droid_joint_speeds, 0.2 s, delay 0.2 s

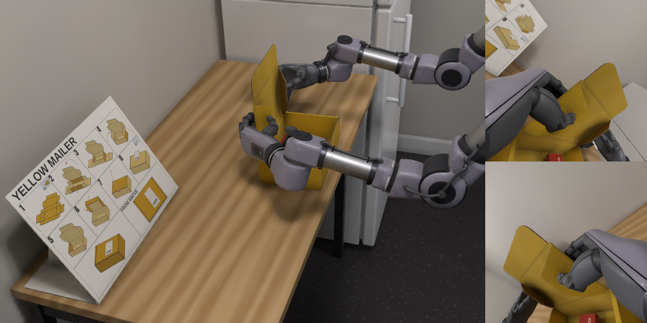R joints 27 5 73 88 -49 10, 667 -91 1029, 10 99 0, 99 -10 5, 20, tips 14 30 123, 22 65 125, 5 65 124, -13 68 121, -31 63 110. L joints 24 5 79 85 -45 13, 661 96 1029, 16 -99 0, -99 -16 -5, 22, tips 15 -27 123, 22 -64 125, 5 -63 124, -12 -64 121, -31 -60 110. Torso joints 592. Base. Camera 200 1329 1809, 32 -76 -57, -94 -35 -7

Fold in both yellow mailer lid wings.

[-0.21, 0.13, 0.15, 0.55, 0.49, -0.53, 0.33, 0.004, -0.032, -0.003, 0.000, 0.009, 0.000, 0.000, 0.038, -0.001, -0.004, 0.035, -0.001, -0.013, 0.051, 0.001, -0.20, 0.15, 0.12, 0.58, 0.46, -0.60, 0.30, 0.002, 0.056, -0.001, 0.001, -0.003, 0.009, 0.000, -0.026, 0.006, -0.003, -0.040, -0.001, -0.001, -0.017, 0.005, 0.000, 0.000, 0.000, 0.00]
